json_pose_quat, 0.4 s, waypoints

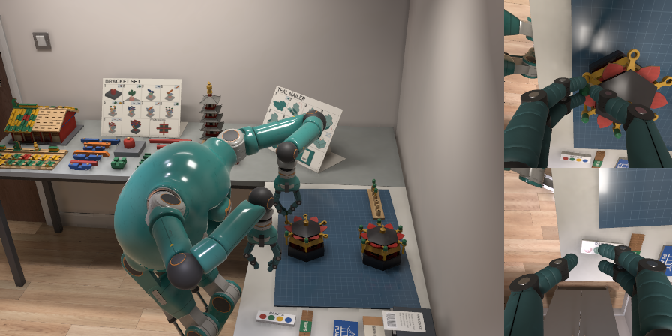R 406 -205 922, 0 0 -100, 94 35 0, 24, tips 0 -21 145, 12 20 146, -12 20 147. L 355 126 898, 0 0 -100, 94 35 0, 3, tips 0 10 145, 12 -10 146, -12 -10 146. Base. Camera 944 -1391 2008, -37 78 -50, 91 41 -3
{"right": {"position": [0.406, -0.205, 0.922], "rotation": [0.003, 0.569, 0.822, -0.001], "gripper": 0.024, "thumb": [0.000, -0.021, 0.145], "index": [0.012, 0.020, 0.146], "middle": [-0.012, 0.020, 0.147]}, "left": {"position": [0.355, 0.126, 0.898], "rotation": [0.002, 0.572, 0.820, 0.000], "gripper": 0.003, "thumb": [0.000, 0.010, 0.145], "index": [0.012, -0.010, 0.146], "middle": [-0.012, -0.010, 0.146]}, "base": [0.000, 0.000, 0.000]}

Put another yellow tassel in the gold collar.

{"right": {"index": [0.012, 0.019, 0.146]}, "left": {"position": [0.356, 0.126, 0.868], "rotation": [0.001, 0.573, 0.820, 0.004], "gripper": 0.000, "thumb": [0.000, 0.004, 0.143], "index": [0.012, -0.006, 0.144], "middle": [-0.012, -0.007, 0.145]}}
